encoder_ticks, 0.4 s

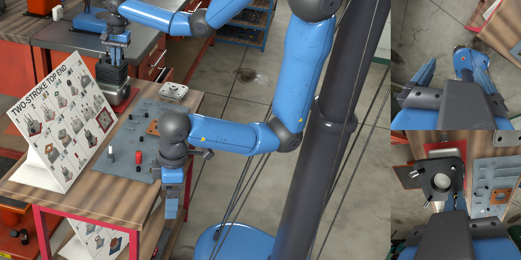R joints 15 33 65 0 -97 81, 610 -356 988, 2 -1 -100, -99 10 -2, 9. L joints 26 -7 120 0 -113 -16, 345 348 990, 0 0 -100, 17 -99 0, 94. Torso joints 825. Base. Camera 309 1145 1775, -1 -81 -58, -100 -4 8
2217,2421,2784,2048,948,2969,9,2345,1965,3413,2047,765,1863,94,825,0,0,2048

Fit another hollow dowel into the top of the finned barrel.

2217,2428,2750,2050,966,2969,9,2340,1970,3410,2045,762,1868,94,824,0,0,2048
